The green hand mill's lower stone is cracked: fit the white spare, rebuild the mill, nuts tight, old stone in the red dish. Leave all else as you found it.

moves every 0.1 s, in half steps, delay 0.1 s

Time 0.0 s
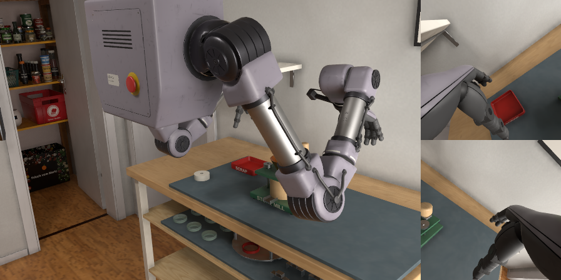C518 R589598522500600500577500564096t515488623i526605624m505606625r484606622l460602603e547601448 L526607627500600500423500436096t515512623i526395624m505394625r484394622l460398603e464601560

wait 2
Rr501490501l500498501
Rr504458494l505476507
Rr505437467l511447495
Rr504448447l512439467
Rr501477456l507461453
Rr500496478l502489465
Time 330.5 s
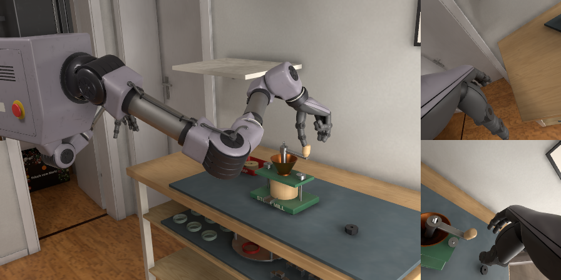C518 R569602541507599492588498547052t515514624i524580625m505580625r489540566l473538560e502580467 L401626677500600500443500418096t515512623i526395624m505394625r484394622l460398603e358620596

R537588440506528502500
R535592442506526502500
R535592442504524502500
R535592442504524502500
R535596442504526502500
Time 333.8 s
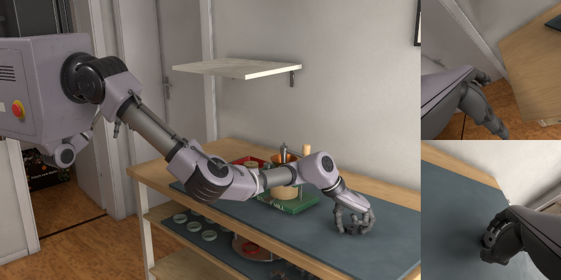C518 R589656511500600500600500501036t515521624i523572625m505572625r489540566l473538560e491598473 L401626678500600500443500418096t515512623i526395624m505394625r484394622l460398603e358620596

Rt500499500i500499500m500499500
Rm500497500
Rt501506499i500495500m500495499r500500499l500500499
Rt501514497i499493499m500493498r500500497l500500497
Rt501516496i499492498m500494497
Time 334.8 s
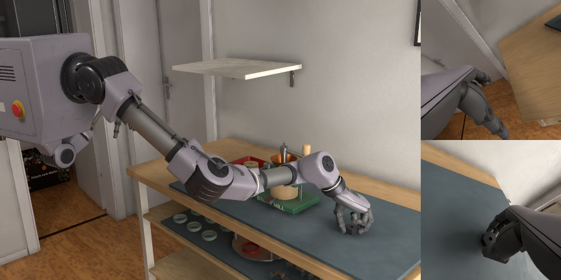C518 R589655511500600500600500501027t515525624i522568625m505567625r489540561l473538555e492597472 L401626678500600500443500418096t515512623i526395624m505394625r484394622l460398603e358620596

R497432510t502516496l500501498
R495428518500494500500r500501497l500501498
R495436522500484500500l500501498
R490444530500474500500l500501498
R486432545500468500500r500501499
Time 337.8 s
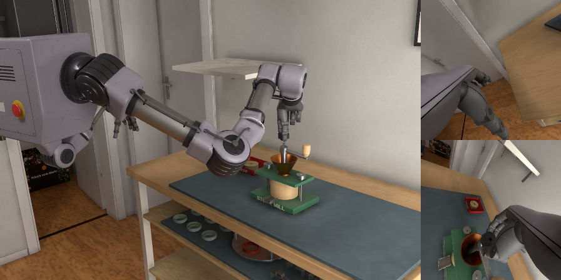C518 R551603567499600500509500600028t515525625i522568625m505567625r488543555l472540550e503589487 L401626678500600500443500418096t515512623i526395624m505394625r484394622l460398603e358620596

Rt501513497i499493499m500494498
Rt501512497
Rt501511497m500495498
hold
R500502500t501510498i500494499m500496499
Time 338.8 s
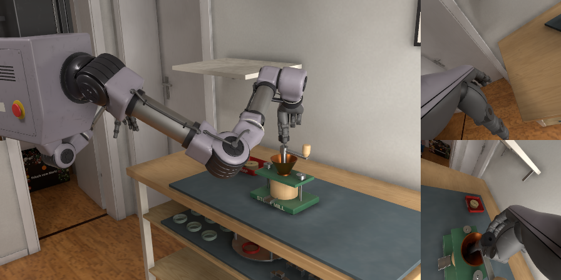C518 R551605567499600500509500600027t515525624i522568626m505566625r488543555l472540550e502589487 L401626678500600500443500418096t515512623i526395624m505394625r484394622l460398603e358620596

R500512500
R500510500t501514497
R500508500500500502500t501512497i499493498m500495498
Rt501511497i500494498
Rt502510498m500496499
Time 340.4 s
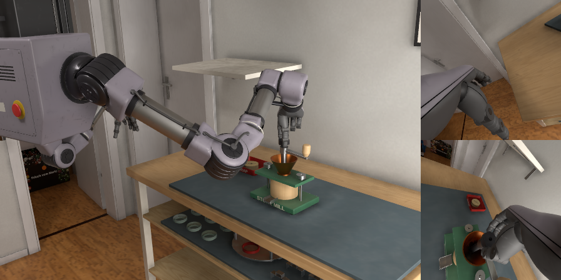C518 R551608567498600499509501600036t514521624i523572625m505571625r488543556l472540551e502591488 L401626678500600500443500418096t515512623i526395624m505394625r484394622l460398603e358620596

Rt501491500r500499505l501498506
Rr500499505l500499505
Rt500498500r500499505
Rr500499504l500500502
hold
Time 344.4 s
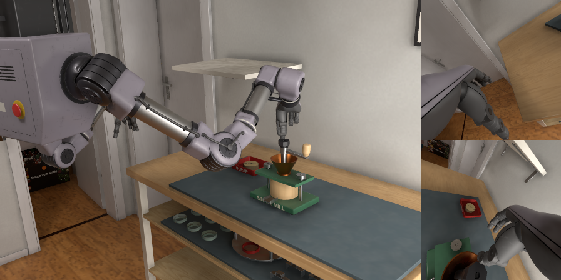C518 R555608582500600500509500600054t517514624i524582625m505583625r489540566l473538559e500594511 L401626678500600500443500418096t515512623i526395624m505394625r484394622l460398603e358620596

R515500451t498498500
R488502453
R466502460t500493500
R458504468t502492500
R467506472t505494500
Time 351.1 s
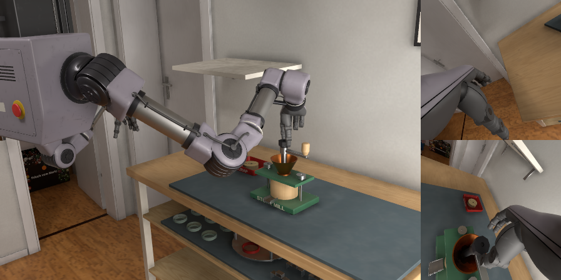C518 R554608571501600500508500600059t515509624i524582625m505583625r489540566l473538559e501593495 L401626677500600500443500418096t515512623i526395624m505394625r484394622l460398603e358620596

R484500501
R484500503t504505500
R484502505
R486500507t502506500
R487500509
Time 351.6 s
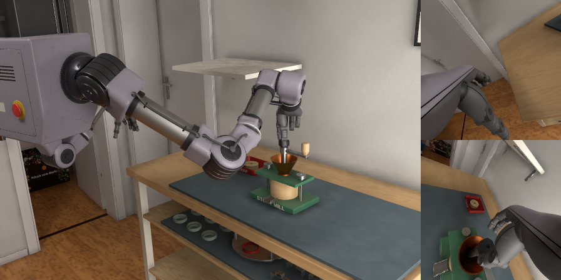C518 R550608571500600499508501600059t516509624i524582625m505583625r489540566l473538559e500594493 L401626677500600500443500418096t515512623i526395624m505394625r484394622l460398603e358620596

R487500509t501507500
R489500511t501508500
R491500514
R491498516t500509500
R493498516
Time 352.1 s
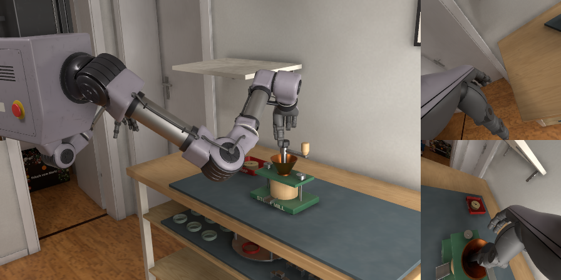C518 R548608573500600499509501600059t517509624i524582625m505583625r489540566l473538559e500595494 L401626677500600500443500418096t515512623i526395624m505394625r484394622l460398603e358620596

R495500516502500500500t499510500
R499500516t498510500
R499500516
R501498516t496508500
R503498514
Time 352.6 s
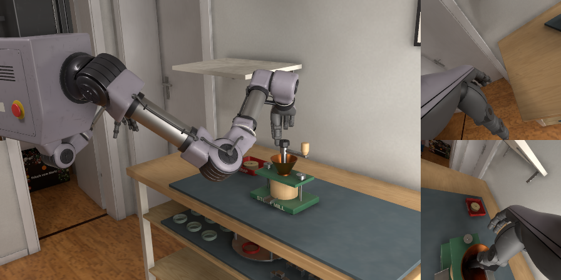C518 R547608576500600500509500600055t518512625i524582625m505583625r489540566l473538559e499596498 L401626677500600500443500418096t515512623i526395624m505394625r484394622l460398603e358620596

R505498514t495505499
R507498512
R509498513t494502499
R509498511t494500499
R511498511t494498500
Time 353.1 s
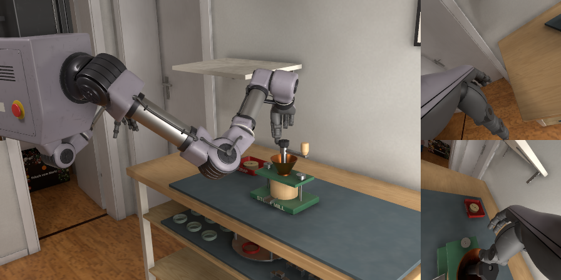C518 R547608579500600500509500600050t517517624i524582625m505583625r489540566l473538559e498597504 L401626678500600500443500418096t515512623i526395624m505394625r484394622l460398603e358620596

R514500507t494496500
R512500505t497494500
R510500505t498494500
Rt498493500
Rt498493500
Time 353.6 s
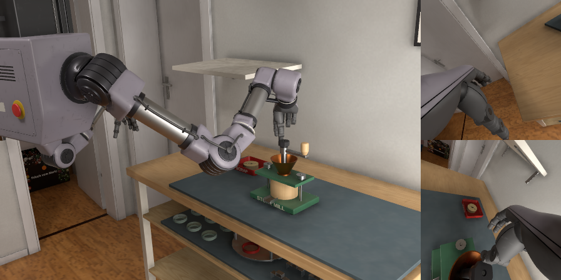C518 R550608582500600500509500600052t513516624i524582625m505583625r489540566l473538559e498596508 L401626678500600500443500418096t515512623i526395624m505394625r484394622l460398603e358620596

Rt499493500
Rt499492500
R500500498t500499500i500498500m500498500
R500492502t501501500i500495500m500495500
R498484500500498500500t501504500i500498500m500498500
R499480486500490500500t502511499i500495500m500495499r500500498l500500498
R500486468500478500500t502518497i499493499m500493498r500500497
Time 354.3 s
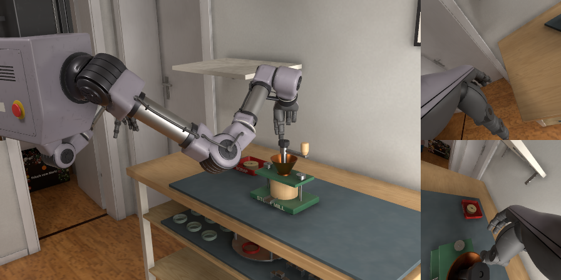C518 R550606582500600500508500600047t514517624i523579625m505579626r489540566l473538559e498596508 L401626678500600500443500418096t515512623i526395624m505394625r484394622l460398603e358620596

R503494450500468500500t500497500i500499500m500498500r500500501l500500501
R503500442500464500500r500500502
R503504446500462500500
R502510456500462502500
R499520474500466502500t500494501
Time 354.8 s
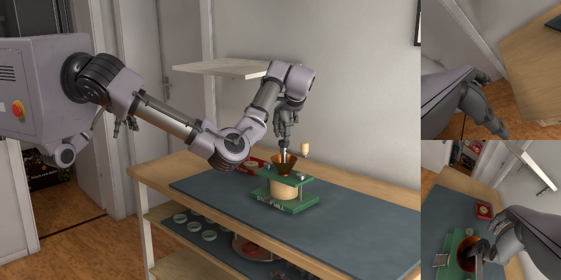C518 R551605568500600500475500597045t515518624i523577625m505577625r489540566l473538560e504588496 L401626678500600500443500418096t515512623i526395624m505394625r484394622l460398603e358620596

R501524490500472500500t500498501
R500516500500484500500
Rt500501500
hold
hold
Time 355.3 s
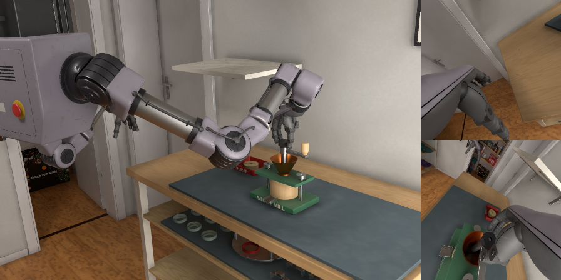C518 R551609567500600500462500593046t515516625i523577625m505577625r489540566l473538560e504588498 L401626678500600500443500418096t515512623i526395624m505394625r484394622l460398603e358620596

Rt500503500i500498500m500498500
Rt500506500i499494500m500494500
Rt500509500i499491500m500491500
Rt500511500i499490500m500490500
Rt501507499i500497499m500497499l500500499
Rt502521494i499490497m500491496r500500498l500500498
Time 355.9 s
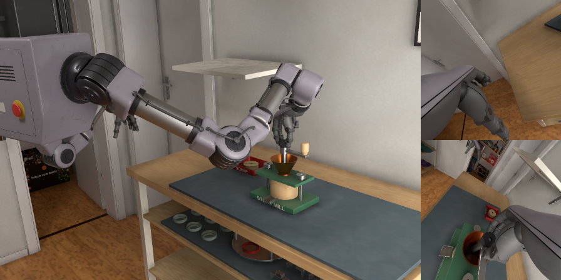C518 R551609567500600500463500593030t515524625i522569626m505568626r489540566l473538560e504588498 L401626678500600500443500418096t515512623i526395624m505394625r484394622l460398603e358620596

Rt504536485i499483494m500484493r500500497l500500497
Rt505541481i498479493m500481492
Ri498479493m500481492r500500497l500500498
Rt505541481i498477492m500479491r500500497l500500498
R498498502500504500500t505540481l500500498
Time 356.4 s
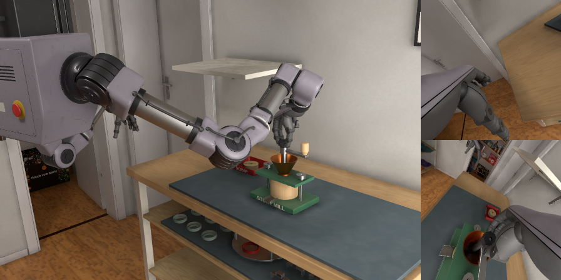C518 R551609567500600500463500593027t515527624i522569625m505568625r489540562l473538556e504588498 L401626677500600500443500418096t515512623i526395624m505394625r484394622l460398603e358620596

R500500502500522500500t505538482i498478493m500480492r500500497l500500498
R500500502500542500500t505536484i498480494m500482493l500501498
R500500502500552500500t505534486i499482495m500484494r500501497l500501498
R500500502502552500500t505529490i499485496m500487495l500501498
R502500502502552500500t505521494i499490498m500491497r500501498l500501498
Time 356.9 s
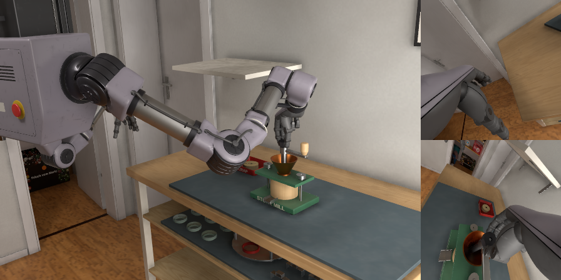C518 R550609567500600500491500600026t513526624i522567625m505567625r488541558l473539553e502590489 L401626677500600500443500418096t515512623i526395624m505394625r484394622l460398603e358620596

R502500502500552500500t506522493i499489497r500501498
R502500502500554500500t506524492m500490496l500501499
R500500502500554500500t506525491i499488496m500490496r500501499
R500500502500554500500t506527491m500489496r500501500
R500500502500554500500t507530489i499486495m500488495r500501500
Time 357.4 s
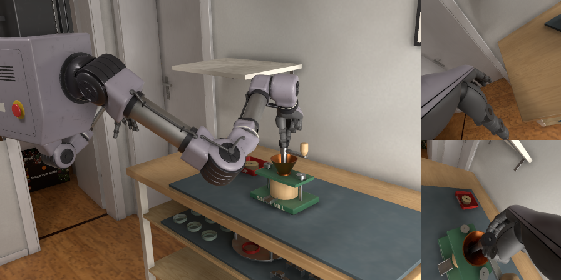C518 R551609567500600500537500593027t513526624i522567625m505567625r488542556l472540551e498595485 L401626677500600500443500418096t515512623i526395624m505394625r484394622l460398603e358620596

R502498502500554500500t508535486i499484495m500486494
R502500502498554500500t509536486i499483495m500485494
R502498502498554500500t509536485
R502498502500550500500
R502498502500538500500t510534487i499485495m500487495
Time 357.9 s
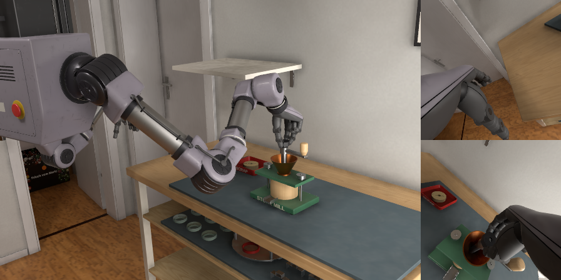C518 R551609567500600500575500566026t512526624i522567625m505566624r488543556l472540551e492604495 L401626677500600500443500418096t515512623i526395624m505394625r484394622l460398603e358620596

R502498502498526500500t510532488i499486495m500488495
R502500502498520500500t511529490i499487496m500489496
R502500502498518500500t511527491i499488497m500490496
R502498502498518500500t511526491i499489497
R502498502500518500500t511525492i499489497m500491497
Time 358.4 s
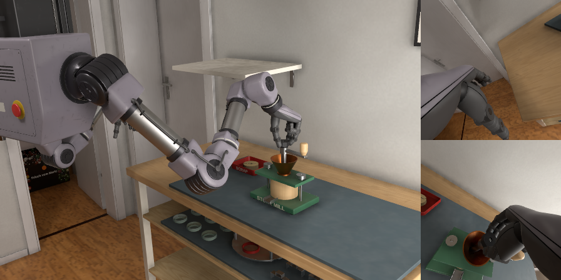C518 R551609567500600500587500549026t512526624i522567625m505566624r488543556l472540551e488607502 L401626677500600500443500418096t515512623i526395624m505394625r484394622l460398603e358620596

R500500502500520500500t510524492i499490497m500492497
R500500502500520500500
R502500504498518500500
R502498504498518500500t511526492i499488497m500491497
R500498504500520500500t511529490i499487496
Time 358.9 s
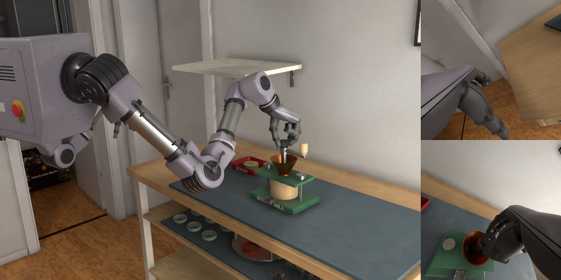C518 R551609567500600500593499537026t512526624i522567625m505566624r488543556l472540551e486608506 L401626677500600500443500418096t515512623i526395624m505394625r484394622l460398603e358620596

R500500504500518500500m500491497
hold
Rt512528490
R500500502500500500500
hold
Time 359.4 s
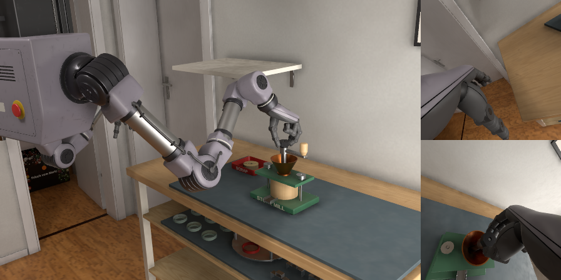C518 R551609567501600500596499527026t513526624i522567625m505565624r488543556l472540551e484609510 L401626677500600500443500418096t515512623i526395624m505394625r484394622l460398603e358620596

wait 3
Rt511526491i499488496m500492497
R500498502t506513497i499494499m500496499
Rt500499500i500500501m500499500
Ri500501500m500501500
hold
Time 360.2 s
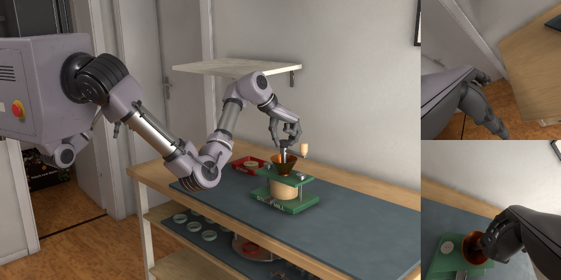C518 R551608567501600501596499527029t512524624i522568626m505566625r488543556l472540551e485609510 L401626677500600500443500418096t515512623i526395624m505394625r484394622l460398603e358620596

R500500502t501500499i500501499m500501499
Rt501499500i500502500m500501500
R500498500t501495500i500505500m500505500r500500501l500500501
R500496500t502492500i501508500m500509500r500499505l500499504
R500486500t502490500i501511500m500512500l501498505
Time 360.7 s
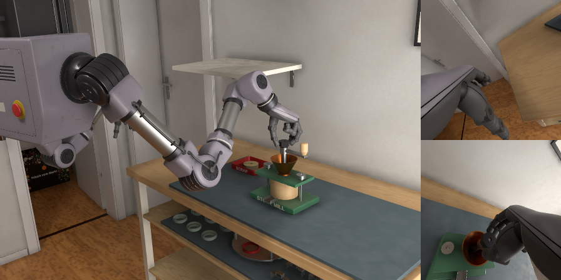C518 R551608567501600500596499527039t513519624i523574625m505572625r488542557l472540552e485609510 L401626678500600500443500418096t515512623i526395624m505394625r484394622l460398603e358620596

R500470500t502490500i501511500m500512500r500499505l501498506
R500440500t501491500i501510500m500510500r500499505
R500420500r500499505l500500503
R494422502500498500500i500502500r500499504
R488440501500494500500l500500501
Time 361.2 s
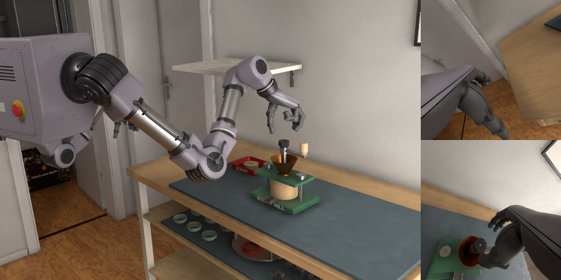C518 R551595567501600501596499527063t515508624i524586625m505585625r489541565l473538559e489605514 L401626678500600500443500418096t515512623i526395624m505394625r484394622l460398603e358620596

R484462501500480500500
R488476501500468502500
R488482499498462502500
R486484499500462500500
R484484501500460500500
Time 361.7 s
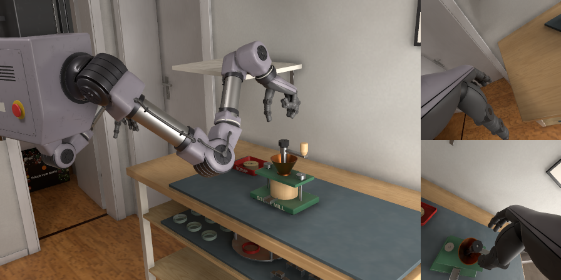C518 R547586567501600500586499551064t515507624i524586625m505586625r489540566l473538559e495599510 L401626678500600500443500418096t515512623i526395624m505394625r484394622l460398603e358620596

R484486501500460502500
R484486503500460502500
R482488503502462500500
R480488501502462502500
R480488501500462502500
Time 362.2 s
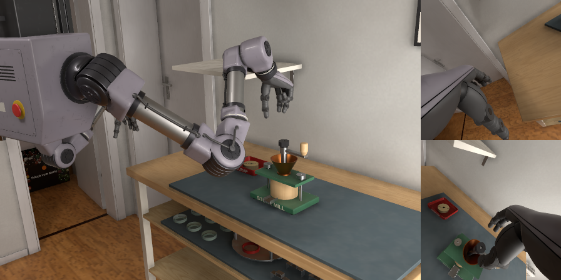C518 R542583568500600500563500578064t515507624i524586625m505586625r489540566l473538559e502592497 L401626678500600500443500418096t515512623i526395624m505394625r484394622l460398603e358620596

R482486501500462502500
R482488503502464500500
R486490501502470500500
R490492501502478502500
R494496502500488502500
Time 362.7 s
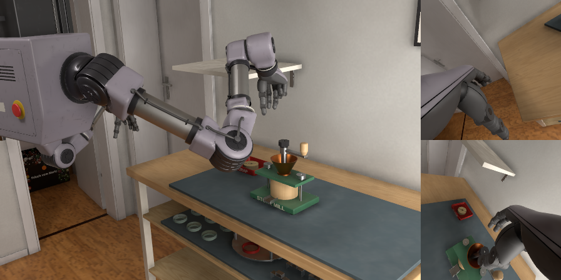C518 R538580568500600500538500592064t515507624i524586625m505586625r489540566l473538559e505585489 L401626677500600500443500418096t515512623i526395624m505394625r484394622l460398603e358620596

R498498500500494500500
hold
hold
hold
hold
